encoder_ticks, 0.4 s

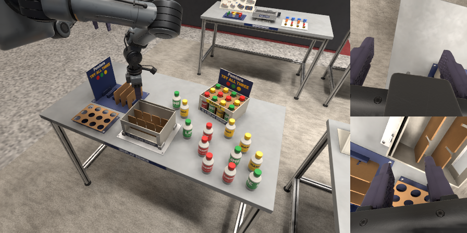R joints 79 49 -119 119 -60 -24 12, 324 -239 184, 0 -1 -100, -59 -81 0, 44. L joints 33 2 28 79 -37 -109 28, 576 392 285, 7 0 -100, 32 -95 2, 94. Torso joints 651. Base. Camera -197 -935 826, 55 48 -68, 66 -75 1
2947,2605,695,3400,1369,1778,2180,44,2419,2074,2362,2945,1632,805,2370,94,651,0,0,2048

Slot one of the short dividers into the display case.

2958,2491,705,3339,1356,1814,2049,44,2419,2074,2362,2945,1632,805,2370,94,651,0,0,2048
